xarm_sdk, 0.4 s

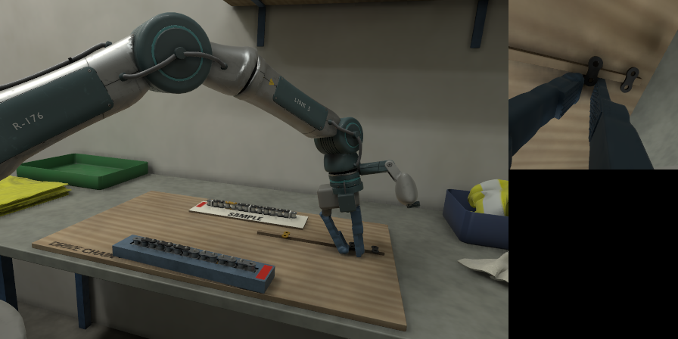R 462 -618 24, -4 -24 -97, -15 -96 24, 14. Base. Camera -247 -481 345, 97 13 -22, 14 -99 5
arm.set_servo_cartesian([462.5, -617.6, 23.7, 165.9, 0.2, -9.0])
arm.set_gripper_position(128)
base.move(0.0, 0.0, 0.0)

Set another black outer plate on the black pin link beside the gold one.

arm.set_servo_cartesian([463.9, -617.8, 28.8, 166.0, 0.3, -8.8])
arm.set_gripper_position(91)
base.move(0.1, 0.0, 0.0)
